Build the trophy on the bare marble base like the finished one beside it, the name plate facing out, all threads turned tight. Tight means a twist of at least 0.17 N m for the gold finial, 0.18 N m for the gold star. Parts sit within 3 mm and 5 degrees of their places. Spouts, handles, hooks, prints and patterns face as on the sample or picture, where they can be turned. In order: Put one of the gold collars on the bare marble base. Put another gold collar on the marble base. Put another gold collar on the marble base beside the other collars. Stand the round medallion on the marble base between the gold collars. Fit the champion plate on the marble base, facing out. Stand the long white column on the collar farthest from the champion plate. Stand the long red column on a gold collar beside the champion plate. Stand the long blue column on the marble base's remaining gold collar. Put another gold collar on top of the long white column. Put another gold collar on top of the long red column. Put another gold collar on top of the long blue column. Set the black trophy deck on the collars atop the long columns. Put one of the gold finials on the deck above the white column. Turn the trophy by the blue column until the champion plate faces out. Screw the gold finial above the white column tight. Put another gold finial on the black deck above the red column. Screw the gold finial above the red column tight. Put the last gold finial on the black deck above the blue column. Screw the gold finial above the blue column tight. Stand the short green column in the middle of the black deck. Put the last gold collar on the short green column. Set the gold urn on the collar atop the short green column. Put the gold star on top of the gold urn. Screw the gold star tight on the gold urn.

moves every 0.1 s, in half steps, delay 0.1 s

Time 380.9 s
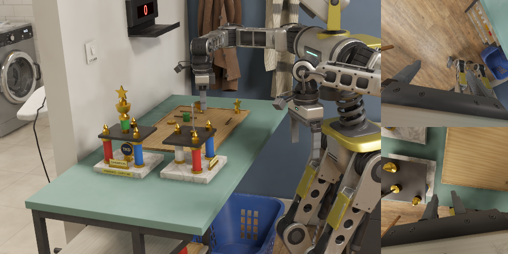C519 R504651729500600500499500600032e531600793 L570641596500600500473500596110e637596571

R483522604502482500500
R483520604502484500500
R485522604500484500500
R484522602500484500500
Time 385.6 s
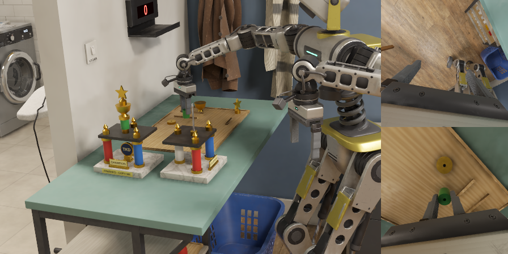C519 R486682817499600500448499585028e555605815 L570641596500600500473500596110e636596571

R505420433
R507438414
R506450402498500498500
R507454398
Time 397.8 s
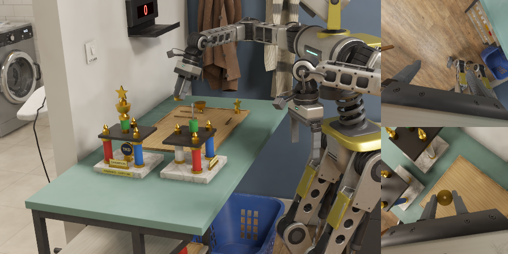C519 R482647750463590478449500586036e552599814 L570641596500600500473500596110e637596571

R520456401e444486453
R520456401e443480447
R520456401
R520454401
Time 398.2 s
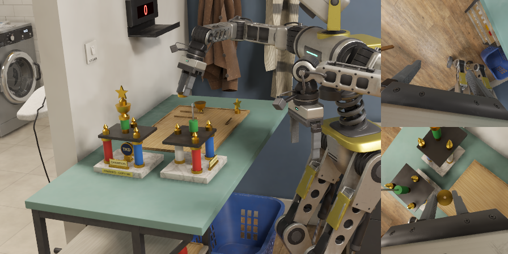C519 R486637729463591478449500586036e540595804 L570641596500600500473500596110e636596571

R521456403
R521456403
R519458403
R519476412
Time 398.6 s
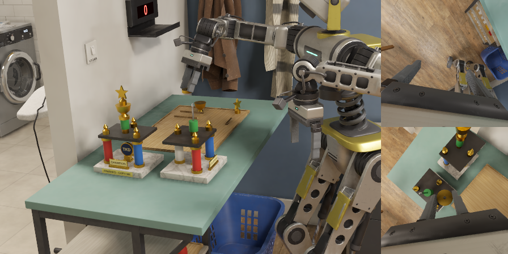C519 R491627707463591478449500586036e529590788 L570641596500600500473500596110e636596571

R516498425
R510520455
R504534483
R500532498
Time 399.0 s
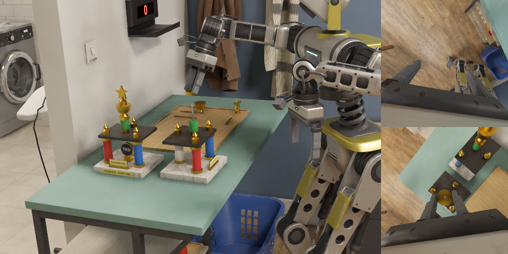C519 R494626692464591479449500586036e523588774 L570641596500600500473500596110e636596571

R498522502e501504504
R500512500
hold
hold
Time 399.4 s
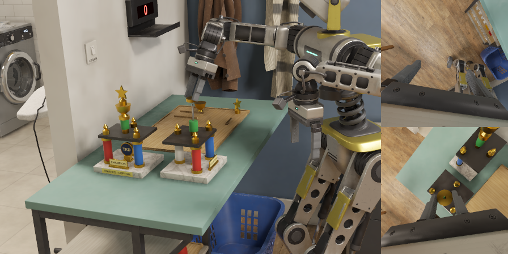C519 R494631691463590478449500586036e523590774 L570641596500600500473500596110e637596571

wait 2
R502504502
R502508502
R500512502
R500514500
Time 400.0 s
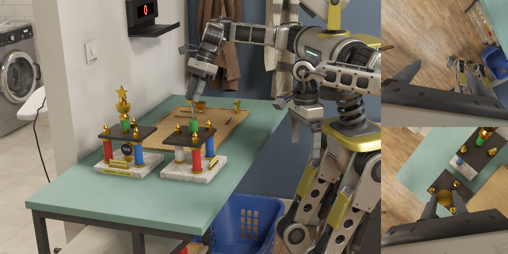C519 R495632691464591478449500586036e523590775 L570641596500600500473500596110e637596571

R500518500
R500522500
R500536500
R500546500
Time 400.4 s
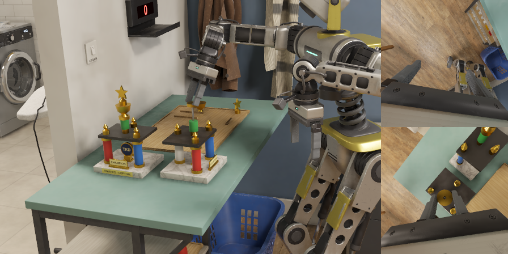C519 R494636691464591478449500586036e523592775 L570641596500600500473500596110e637596571

R500548500
R500542500
R500532502
R500520500
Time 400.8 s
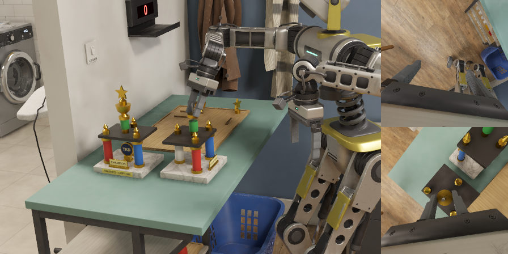C519 R494646691464591478449500586036e523597775 L570641596500600500473500596110e637596571

R500510500
hold
hold
R500500500500500500513
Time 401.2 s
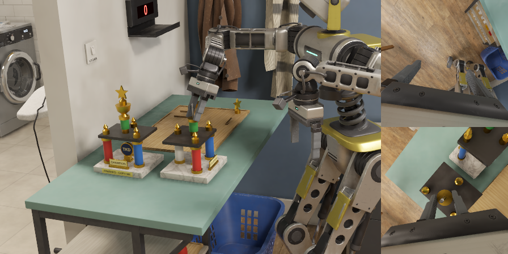C519 R494648691463590478449500586036e523599775 L570641596500600500473500596110e637596571

hold
hold
hold
R500486500
